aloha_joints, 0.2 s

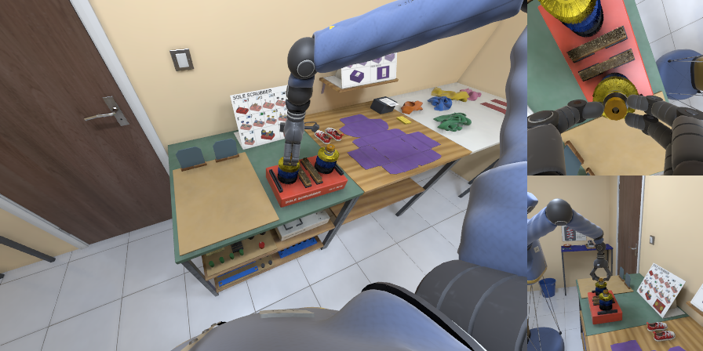R joints 124 42 -127 121 -66 15 3, 658 -241 958, 0 0 -100, -95 33 0, 32, tips 0 -28 159, 15 26 161, -15 26 160. Torso joints 636. Head -12 47. Camera 134 -22 1451, 67 -14 -73, -21 -98 0
[2.168, 0.726, -2.214, 2.114, -1.159, 0.254, 0.060, 0.21, 0.000, -0.028, 0.159, 0.015, 0.026, 0.161, -0.015, 0.026, 0.160, 0.636, -0.209, 0.819]

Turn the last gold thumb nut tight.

[2.188, 0.716, -2.242, 2.113, -1.135, 0.264, -0.365, 0.21, 0.000, -0.029, 0.159, 0.015, 0.026, 0.160, -0.015, 0.026, 0.160, 0.636, -0.209, 0.819]
